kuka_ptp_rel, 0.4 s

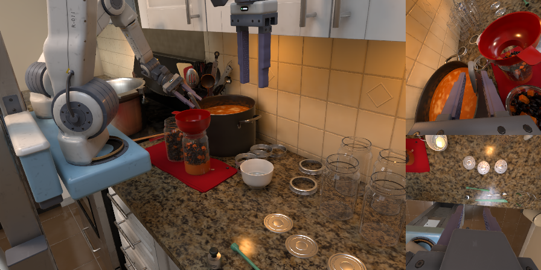R joints 37 2 104 0 73 -37, 549 -390 452, 0 0 -100, 0 -100 0, 40. L joints 20 47 108 77 60 -5, 752 136 238, 32 -78 -53, -88 -4 -48, 30. Torso joints 927. Camera 141 -808 600, 51 76 -41, 81 -58 -8

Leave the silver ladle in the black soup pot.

L: PTP_REL {A1 6.99, A2 -6.02, A3 0.30, A4 -8.40, A5 4.93, A6 4.92}
